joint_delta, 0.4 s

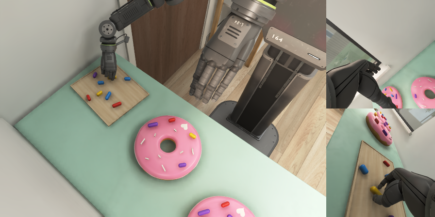R joints 2 65 -12 59 113 -55 -97, 420 -566 824, 15 -12 -98, 66 75 0, 8, tips 13 25 104, 13 55 105, 5 37 62, -8 34 55, -18 33 50. L joints 147 -4 -120 73 120 -69 65, 515 -90 1325, 0 0 -100, -100 0 0, 81, tips 13 10 103, 18 -89 104, 3 -90 105, -11 -90 102, -24 -88 86. Torso joints 785. Base. Camera 783 14 1683, -38 -31 -87, -63 77 1

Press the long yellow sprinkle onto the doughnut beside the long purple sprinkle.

R502496499496498500496492t499506500i501493500m500500500r500500500l500500500 B500500500
